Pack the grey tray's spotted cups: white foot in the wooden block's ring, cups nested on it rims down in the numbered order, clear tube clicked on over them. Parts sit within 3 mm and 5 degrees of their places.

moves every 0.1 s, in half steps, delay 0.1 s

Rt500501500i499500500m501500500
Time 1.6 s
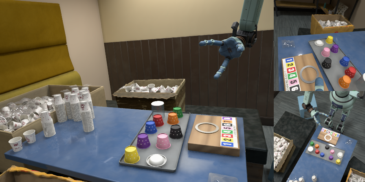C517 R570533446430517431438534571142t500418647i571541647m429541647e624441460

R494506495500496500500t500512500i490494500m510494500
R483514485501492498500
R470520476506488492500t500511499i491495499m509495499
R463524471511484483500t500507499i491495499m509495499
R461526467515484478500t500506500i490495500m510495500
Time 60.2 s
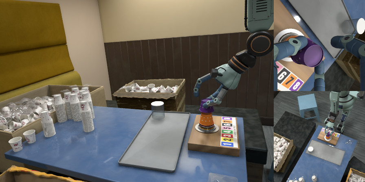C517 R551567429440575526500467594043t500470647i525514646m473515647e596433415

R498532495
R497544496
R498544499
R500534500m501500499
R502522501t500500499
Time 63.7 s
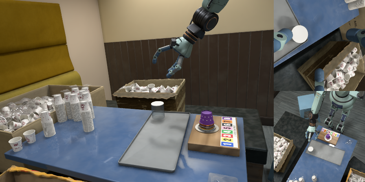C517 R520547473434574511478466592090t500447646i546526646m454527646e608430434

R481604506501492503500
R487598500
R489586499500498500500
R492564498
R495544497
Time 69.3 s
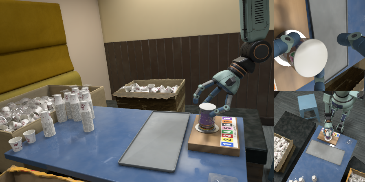C517 R550573426430571496452458577065t500459647i533520646m464521647e596442429

R501510498502500501500
R502504496
R504502496
R504502496498500499500
R501502498496500498500
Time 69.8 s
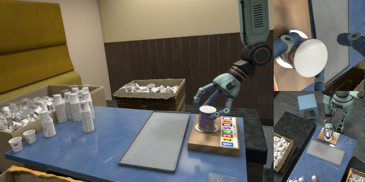C517 R550576426430571496453457577065t500459647i533520646m464521647e594444430

R496502503493500496500
R494504508491500496500
R496504509492500494500
R496502507494500495500
R496502504495500497500
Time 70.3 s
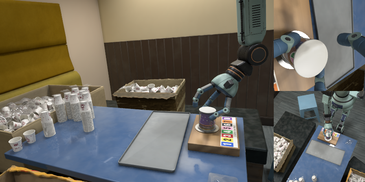C517 R550577427433573492451464580065t500459647i533520646m464521647e596444431

R496502503
hold
hold
hold
R504496502498500504500
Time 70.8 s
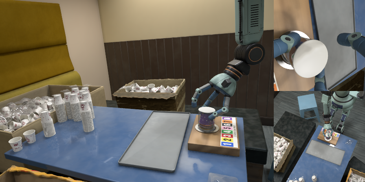C517 R549577427433574490451467580065t500459647i533520646m464521647e596444432

R508494502498500508500
R510496503
R506500501
R500502500500500496500
R496504498502500492500
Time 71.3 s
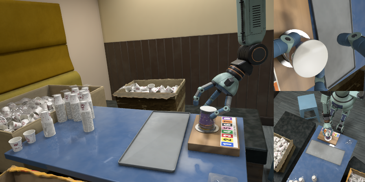C517 R551576428431572489452466581065t500459647i533520646m464521647e597444434

R493504496503500490500
R490504497505500489500
R492502498504500491500
R495502497
hold
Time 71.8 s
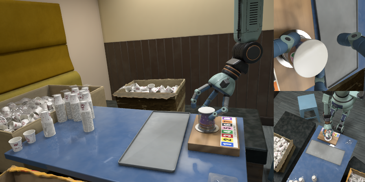C517 R549577427437577492449467580065t500459647i533520646m464521647e596442430

R500500500501500498500
R500500500
hold
hold
Rt500501500m500499500
R500502500t500499500i501501500m499501500
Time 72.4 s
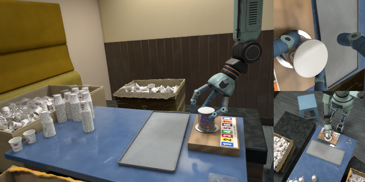C517 R549577427438578492449467580065t500459647i533520646m464521647e596442430

Rt500496500i503502500m497502500
Rt500494500i505503500m495503500
R500498500i506503500
R500496500m497501500
R499490497504500497500
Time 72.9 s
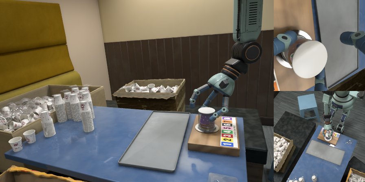C517 R549577427438578492449467580076t500454647i538523646m460524647e596442430

R499484497507498495500
R497482496515496487500
R497484496520498478500
R497484496519498471500
R499484497516500468500
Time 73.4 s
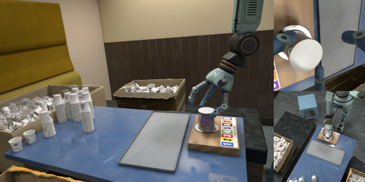C517 R548573427448585501443465575077t500453647i540523646m459524647e598436423

R503484499507504463500
R506488501498506463500
R507492508495506473500
R506496505491506482500
R505496503488506488500
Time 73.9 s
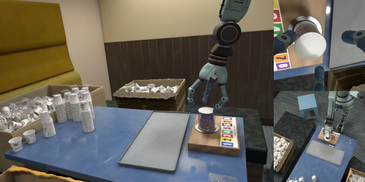C517 R550571427474597505438480576078t500453647i540523646m459524647e600430417

R505496503489504490500
R509498504491504491500
R510498503492504494500
R505498503
hold
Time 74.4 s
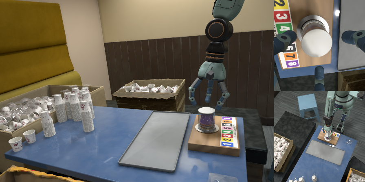C517 R553570428482598497440491579078t500453647i540523646m459524647e600430419

hold
R500504500502500496500t500504500i497498501m503498500
R500506500502500492500t500512500i490494501m510494500
R497506501501500489500t500512500m510494500
R499506502501500489500t500512500i489494500m511494500
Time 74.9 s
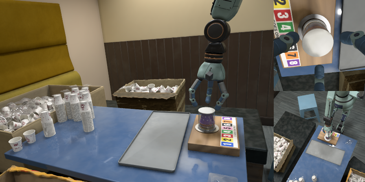C517 R553571428486599498439493579065t500460647i535520647m464521647e600431419

R499508502503500490500t500513500i489493500m511494500
R499510502504500488500t500513500i489493500m511493500
R497508501502500487500t500502499i497498499m503498499
R497506501501500489500t500504499i494497498m506496498
R499506502502500492500i497499499m503499499
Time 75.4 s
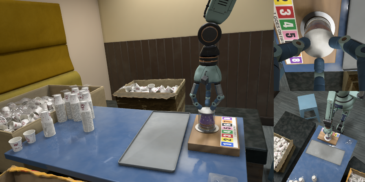C517 R552573428497600500439498579036t500474646i522513647m477513647e597434418

R499506502503500495500t500506499i494497499m506497499
R500504500i496498499m504498499
R500504500t500501501i500500501m501499501
R500508500t500501500i498499500m502499500
R500510500t500498501i502501501m498501501
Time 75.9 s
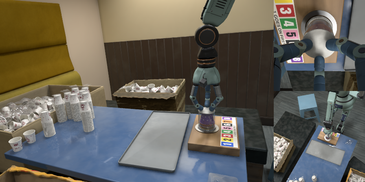C517 R553574429500600501439499579025t500479646i518510646m482511646e595436418

R500514500t500499501i501500501m500500501
R500518500
R500522500i502501501
R500526500m499500501
R500530500
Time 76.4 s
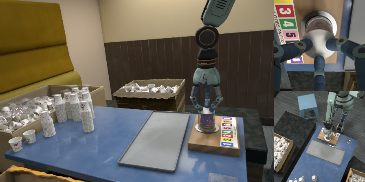C517 R552575429500600501439499579025t500479646i517510646m482510646e595437418

R500530500i502501502
R500530500t500498502i503501502m499501502
Rt500500501i499499500m502499500
Rt500501500i498498499m503498499
hold
R499528502
R499520502t500496501i503502501m497501501
R500512500t500486502i513507502m488507502
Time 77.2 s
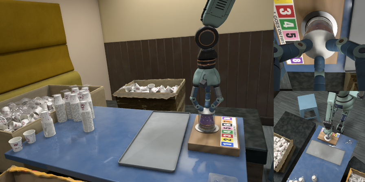C517 R553575429500600500439500579024t500480645i517510645m482510645e594437418

R500504500t500479502i519511502m482510502
R500498500500500500500t500478502i521512502m480512502
R502494501t500481501i519511501m482511501
R500492500t500494500i510506500m493504500
R500494500t500500499i502501500m499501500
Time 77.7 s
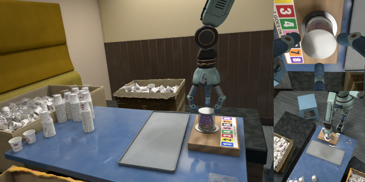C517 R553574429500600500439500579068t500457647i536521646m464521647e595436418

R500496500t500503500i498499500m502499500
Ri497498500
R500502500
R500508500
R500514500
